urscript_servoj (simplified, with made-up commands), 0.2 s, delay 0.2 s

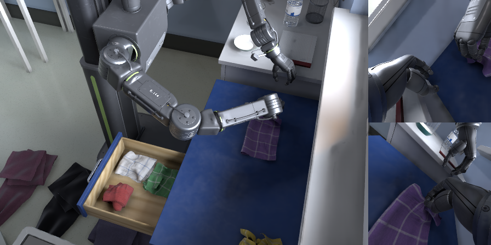R joints 72 25 -77 67 107 -59 -54, 590 -32 164, 1 10 -99, 10 99 11, 0, tips 14 38 102, 17 49 106, 3 46 104, -11 43 102, -23 44 92. L joints 102 35 -115 98 56 -46 67, 610 99 221, 10 -2 -99, -96 26 -10, 29, tips 13 -18 105, 18 -60 105, 3 -60 105, -11 -60 102, -23 -62 92. Torso joints 565. Base. Camera 606 -992 1217, -23 60 -77, 95 32 -3
right: servoj([1.2573, 0.4357, -1.3511, 1.1654, 1.8616, -1.0228, -0.9457])
right: rq_move(255)
right: set_thumb([0.014, 0.038, 0.102])
right: set_index([0.017, 0.049, 0.106])
right: set_middle([0.003, 0.046, 0.104])
right: set_ring([-0.011, 0.043, 0.102])
right: set_little([-0.023, 0.044, 0.092])
left: servoj([1.7802, 0.6114, -1.9991, 1.7085, 0.9754, -0.8069, 1.1778])
left: rq_move(163)
left: set_thumb([0.013, -0.018, 0.105])
left: set_index([0.018, -0.060, 0.105])
left: set_middle([0.003, -0.060, 0.105])
left: set_ring([-0.011, -0.060, 0.102])
left: set_little([-0.023, -0.062, 0.092])
set_torso([0.565])
set_base([0.000, 0.000, 0.0000])

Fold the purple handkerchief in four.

right: servoj([1.2498, 0.4561, -1.3280, 1.1751, 1.8816, -1.0273, -0.9661])
right: set_thumb([0.015, 0.050, 0.096])
right: set_index([0.017, 0.037, 0.101])
right: set_middle([0.004, 0.042, 0.103])
right: set_ring([-0.011, 0.042, 0.102])
left: rq_move(162)
left: set_middle([0.003, -0.061, 0.106])
left: set_ring([-0.010, -0.060, 0.102])
left: set_little([-0.023, -0.062, 0.091])
set_base([0.000, 0.000, -0.0002])
